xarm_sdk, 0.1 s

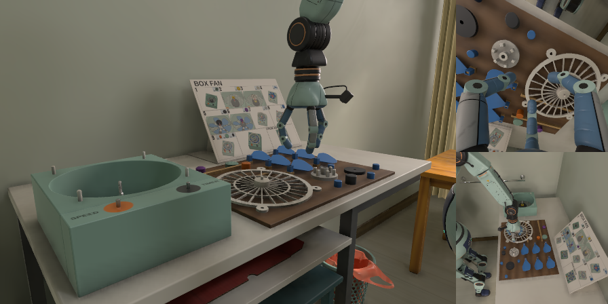R 412 -35 105, -1 1 -100, 12 99 1, 61, tips 0 -39 146, 33 19 147, -33 19 147. Base. Camera -43 586 255, 75 -62 -22, -64 -77 -2
arm.set_servo_cartesian([412.1, -35.4, 104.5, 179.7, -0.5, 172.9])
arm.set_gripper_position(366)
arm.move_thumb(0.0, -38.7, 146.5)
arm.move_index(33.3, 19.1, 146.9)
arm.move_middle(-33.5, 19.4, 146.7)
base.move(0.0, 0.0, 0.0)

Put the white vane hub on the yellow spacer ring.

arm.set_servo_cartesian([402.0, -86.4, 93.5, 180.2, -0.5, 172.8])
arm.set_gripper_position(365)
arm.move_thumb(0.0, -38.8, 146.5)
arm.move_index(33.3, 18.9, 146.8)
arm.move_middle(-33.5, 19.5, 146.7)
base.move(-0.2, 0.0, 0.0)
